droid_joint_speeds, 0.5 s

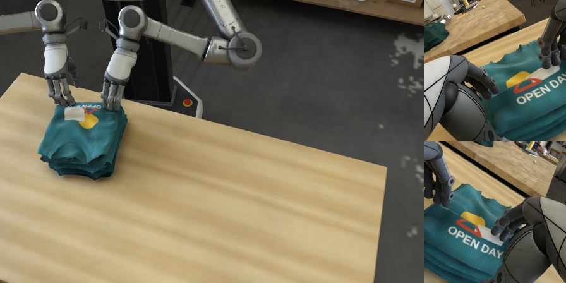R joints 60 47 -83 144 15 -93 110, 491 -49 918, 13 20 -97, 99 2 14, 69, tips 12 8 134, 25 94 135, 6 93 135, -11 94 131. L joints 42 44 -65 144 12 -96 91, 495 71 919, 14 -21 -97, -99 4 -15, 70, tips 12 -8 134, 24 -94 136, 7 -94 135, -12 -94 132. Torso joints 689. Base. Camera 1370 457 1908, -60 -6 -80, -10 100 0

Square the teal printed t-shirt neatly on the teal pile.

[0.08, 0.05, 0.13, -0.04, 0.26, 0.07, -0.05, 0.33, 0.000, 0.000, 0.000, 0.000, 0.000, 0.000, 0.000, 0.000, 0.000, 0.000, 0.000, 0.000, 0.09, 0.00, 0.12, -0.04, 0.25, -0.01, -0.01, 0.32, 0.000, 0.000, 0.000, 0.000, 0.000, 0.000, 0.000, 0.000, 0.000, 0.000, 0.000, 0.000, 0.000, 0.000, 0.000, 0.000]
